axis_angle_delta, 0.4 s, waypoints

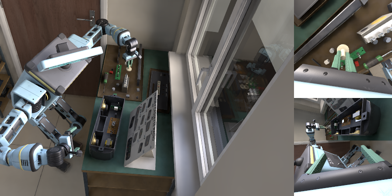R 394 -327 232, -5 85 -52, 37 -47 -80, 108. L 364 477 113, 0 0 -100, -50 -87 0, 14. Base. Camera 877 -946 1461, -15 65 -75, 92 36 13

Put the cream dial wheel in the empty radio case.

right position: 0.0 0.0 0.0
left position: 1.4 -6.1 5.9; rotation: -0.02 0.03 -1.00 7.5; gripper: 0.8
base: 0.0 0.0 0.0
